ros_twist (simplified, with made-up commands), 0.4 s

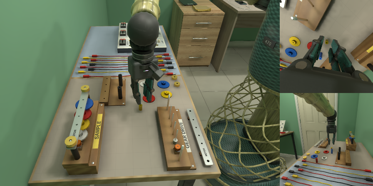R 720 102 76, 0 1 -100, 98 18 0, 26. Camera 817 576 499, -14 -75 -65, -98 18 1

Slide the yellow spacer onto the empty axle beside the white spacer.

twist: {linear: {x: 0.021, y: -0.044, z: -0.036}, angular: {x: 0.00, y: 0.00, z: 0.09}}
gripper: {position: 0.026}
